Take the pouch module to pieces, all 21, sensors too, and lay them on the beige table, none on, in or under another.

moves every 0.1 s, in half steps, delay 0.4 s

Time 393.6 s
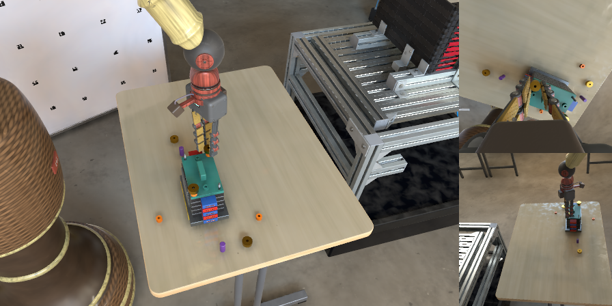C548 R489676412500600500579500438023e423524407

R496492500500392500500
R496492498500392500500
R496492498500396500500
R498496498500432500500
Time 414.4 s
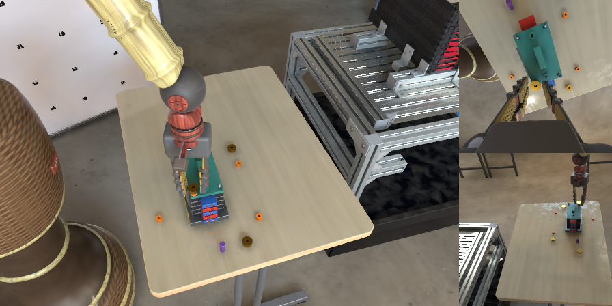C548 R481676382500600500599500484033e419522391

R498496500500610500500
R498496500500610498500
R498496500500608498500
R498498502502608500500
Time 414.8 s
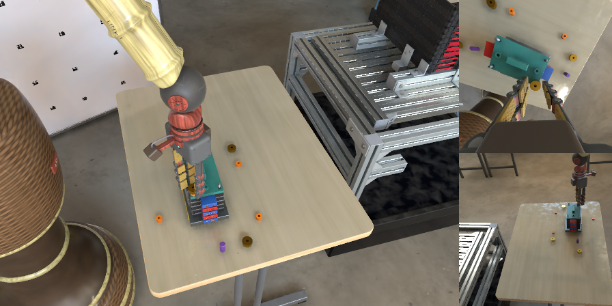C548 R481676381500600500547500412033e419522391

R498498500502608500500
R498498500500608500500
R498496500500610500500
R498496500500610500500
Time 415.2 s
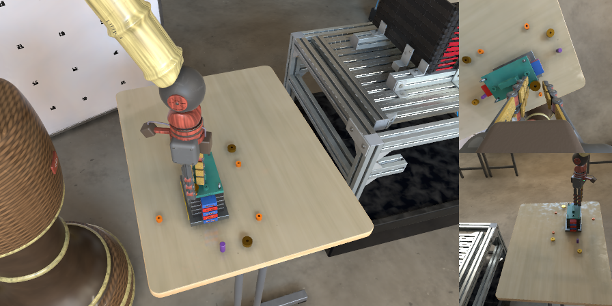C548 R481676381500600500467500405033e419522391

R498496500502608500500
R498498500502608500500
R498498500500608500500
R498498502500608500500
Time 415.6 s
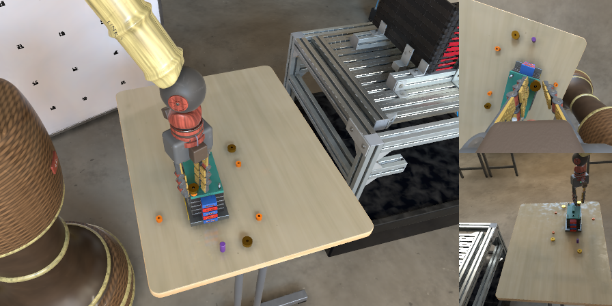C548 R481676381500600500408500460033e419522391

R498496502500610500500
R496496500500606500500
R498496500500572498500
R498498500500530498500
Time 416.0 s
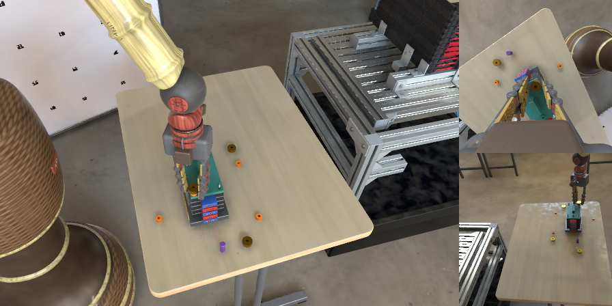C548 R481676381500600500408500539033e419522391

hold
hold
R498496500500498500486
hold
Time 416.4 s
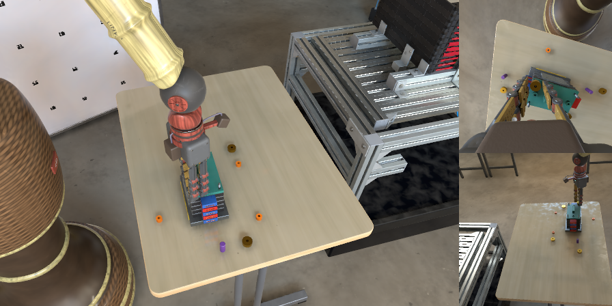C548 R481676381500600500449500586033e419522391

hold
hold
hold
hold
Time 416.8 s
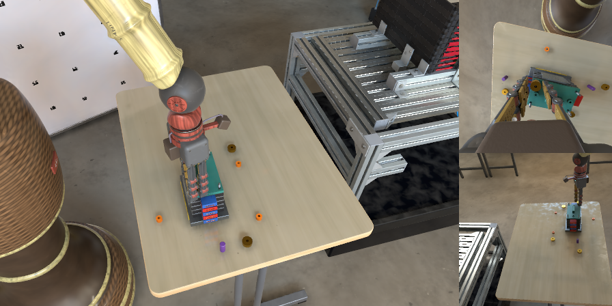C548 R481676381500600500449500586033e419522391

hold
hold
R500496500500498500494
R500496500498464500500
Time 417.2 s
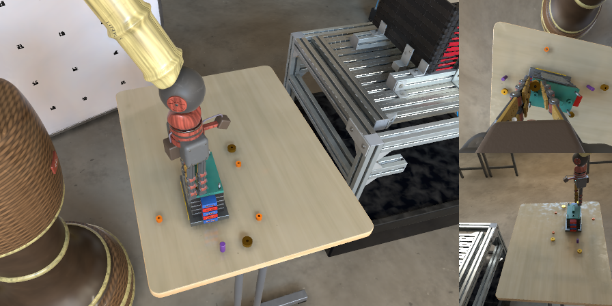C548 R481676382500600500449500586024e419522391

R500496500498420500500
R500496500500396498500
R500496500500390498500
R500496500500390500500
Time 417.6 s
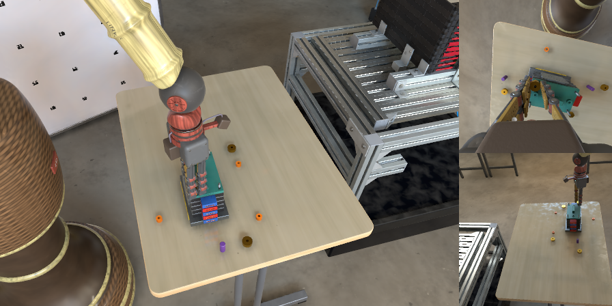C548 R481676382500600500446500584023e419522391

R500494500500390500500
R500494500500390500500
R500494500500392500500
R500494500500392500500
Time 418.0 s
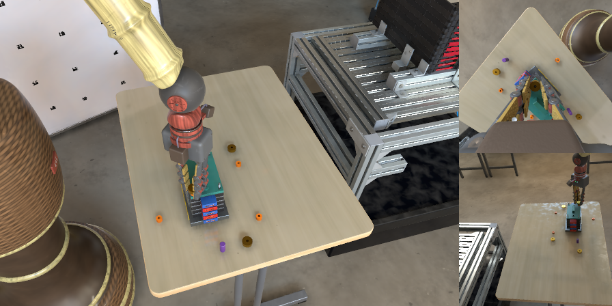C548 R481676382500600500403500523023e419522391

R498494502500392498500
R498494502500390498500
R498494502500390500500
R498494502498392500500
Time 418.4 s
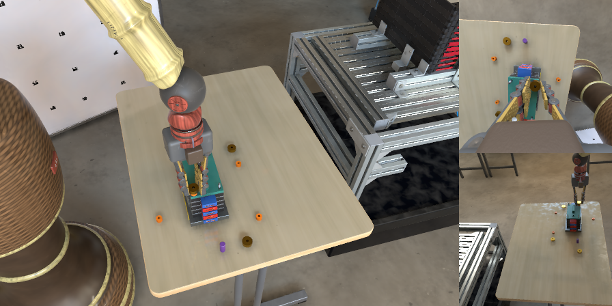C548 R481676381500600500412500453023e419522391

R498494502498392500500
R498494502500390500500
R498494500500390500500
R496494500500392500500
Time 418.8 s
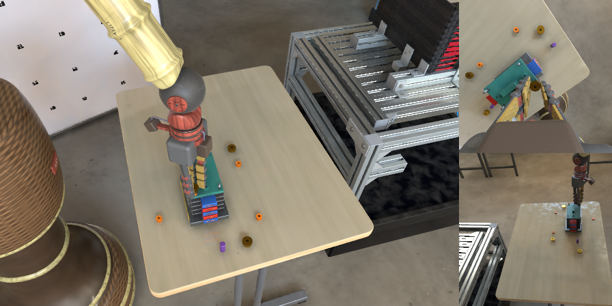C548 R481676381500600500484500401023e419522391

R496494500498392500500
R496492500498390500500
R496492500500390500500
R496492500500392500500
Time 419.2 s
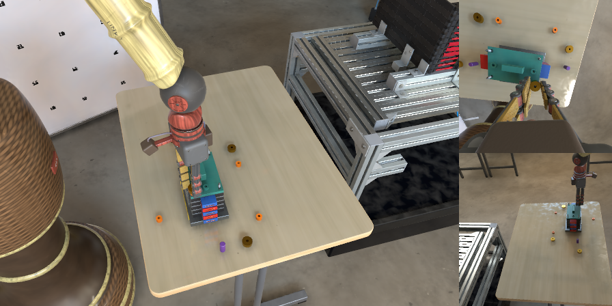C548 R481676381500600500561500421023e419522391

R496492500498392500500
R496492500498390498500
R496492498500394500500
R498492498500428500500
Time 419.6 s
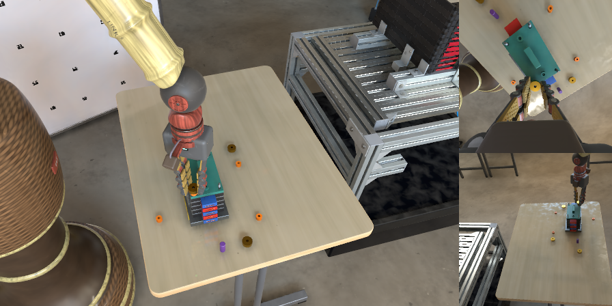C548 R481676382500600501600500491023e419522391

R498492498498470500500
hold
hold
R498496500500500500500
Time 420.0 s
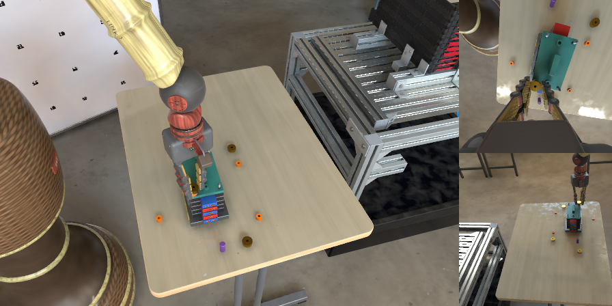C548 R481676382500600501578500563023e419522391

hold
hold
hold
R498496500500500500510
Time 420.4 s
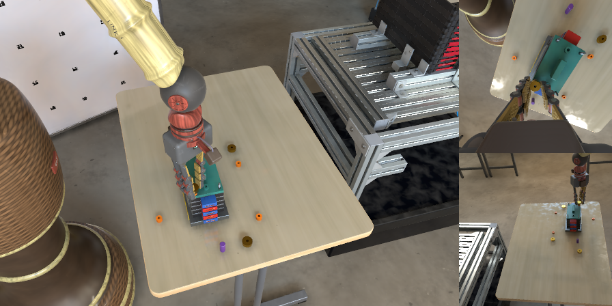C548 R481676382500600500573500568023e419522391

hold
hold
hold
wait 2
R498498500500512500500
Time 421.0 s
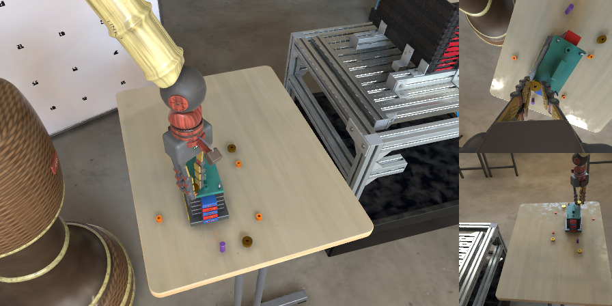C548 R481676382500600500573500568023e419522391

R498496500500552500500
R498494498500590500500
R498494498500606500500
R496496500500608500500
